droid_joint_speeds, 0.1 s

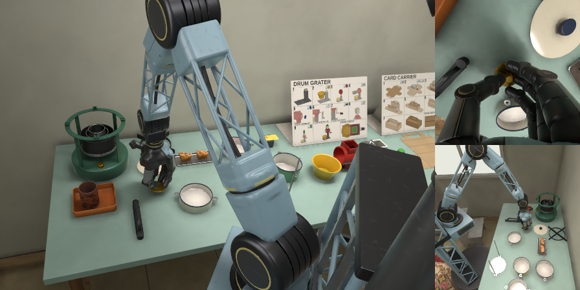R joints 29 36 -10 118 8 24 54, 523 -360 831, -1 -6 -100, -16 -99 6, 13, tips 0 -15 175, 30 5 176, 0 21 179, -30 6 176. Torso joints 485. Base. Camera 100 451 1695, 20 -77 -60, -94 -32 10

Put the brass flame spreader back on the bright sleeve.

[-0.06, -0.17, -0.07, -0.02, -0.03, 0.20, 0.03, 1.00, 0.000, 0.000, 0.000, 0.000, 0.000, 0.000, 0.000, 0.000, 0.000, 0.000, 0.000, 0.000, -0.001, 0.000, 0.000, 0.00]
